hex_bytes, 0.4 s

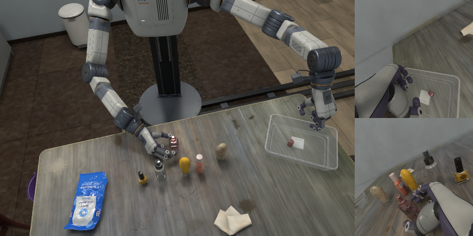R -66 849 502, 91 42 5, 6 0 -100, 51, tips 15 14 124, 23 79 125, 6 80 125, -10 41 62, -22 40 58. L 406 722 511, -15 98 12, -38 -17 91, 22, tips 16 -21 107, 17 -73 108, 6 -43 74, -10 -40 66, -22 -39 59. Base. Camera 888, -5 80 60, 100 6 0

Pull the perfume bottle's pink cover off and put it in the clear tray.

8237FB5CA80080080078D80080080080D7FF80D80080080080080081E80080380F800800800800800800C5F800800800800800800800800800800800800800800800800800800
